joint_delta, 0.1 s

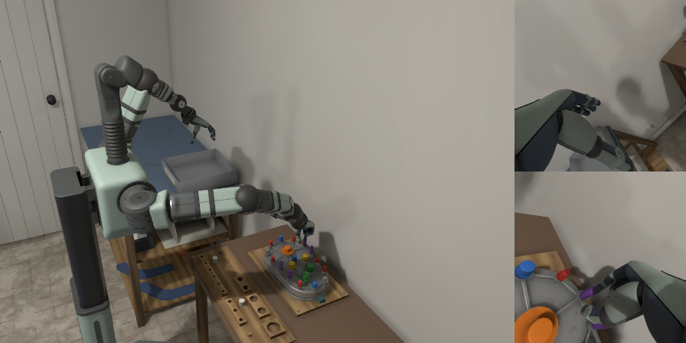R joints 99 23 44 65 20 -4 -54, 665 -177 102, 2 1 -100, 94 34 3, 14, tips 13 20 105, 13 56 104, 5 37 61, -9 34 56. L joints 157 -11 -47 119 -45 -10 -11, 460 333 347, 0 0 -100, -100 0 0, 81, tips 13 10 103, 18 -89 104, 3 -89 105, -11 -90 102. Torso joints 826. Base. Camera -140 -1277 1108, 42 78 -47, 89 -46 3

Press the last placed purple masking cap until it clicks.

R516495496506522484507502t500500500i500504502m500500501r500500499 L503499499501499497500500 T499 B500500500
